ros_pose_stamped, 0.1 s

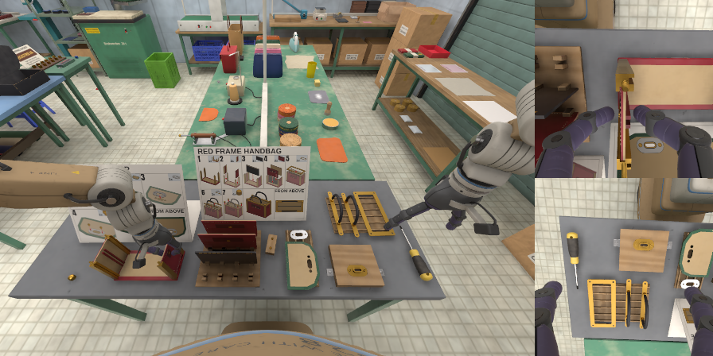R 332 -362 302, 0 0 -100, 0 100 0, 126, tips 0 -74 146, 0 74 147. L 342 306 118, 1 2 -100, -5 100 2, 19, tips 0 18 145, 0 -18 146. Base. Head 0 48. Camera 95 -1 735, 67 0 -74, 0 -100 0
right_pose: {position: {x: 0.3321, y: -0.3619, z: 0.3022}, orientation: {x: -0.001, y: 1.000, z: 0.000, w: 0.001}}
right_gripper: {position: 0.1261}
right_thumb: {thumb_x: 0.0000, thumb_y: -0.0744, thumb_z: 0.1461}
right_index: {index_x: 0.0000, index_y: 0.0737, index_z: 0.1467}
left_pose: {position: {x: 0.3422, y: 0.3060, z: 0.1176}, orientation: {x: -0.023, y: 1.000, z: 0.010, w: 0.005}}
left_gripper: {position: 0.0195}
left_thumb: {thumb_x: 0.0000, thumb_y: 0.0183, thumb_z: 0.1454}
left_index: {index_x: 0.0000, index_y: -0.0178, index_z: 0.1463}
base: {forward: 0.0000, left: 0.0000, turn_left: 0.000}
head: {pan: -0.001, tilt: 0.837}

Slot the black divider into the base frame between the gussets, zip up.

right_pose: {position: {x: 0.3321, y: -0.3618, z: 0.3022}, orientation: {x: -0.001, y: 1.000, z: 0.000, w: 0.001}}
right_index: {index_x: 0.0000, index_y: 0.0736, index_z: 0.1468}
left_pose: {position: {x: 0.3424, y: 0.3058, z: 0.1393}, orientation: {x: -0.023, y: 1.000, z: 0.010, w: 0.005}}
left_gripper: {position: 0.0087}
left_thumb: {thumb_x: 0.0000, thumb_y: 0.0133, thumb_z: 0.1444}
left_index: {index_x: 0.0000, index_y: -0.0078, index_z: 0.1433}
